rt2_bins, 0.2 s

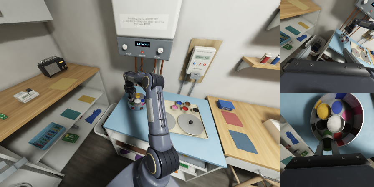R 573 -409 885, 0 0 -100, -99 -10 0, 24. L 396 231 1088, 58 -70 -41, -61 -71 35, 110. Base. Head -41 41. Camera 36 -56 1488, 56 -50 -66, -66 -75 0

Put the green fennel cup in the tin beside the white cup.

0 128 128 120 128 128 128 190 128 128 128 128 128 128 0 128 128 128 128 128
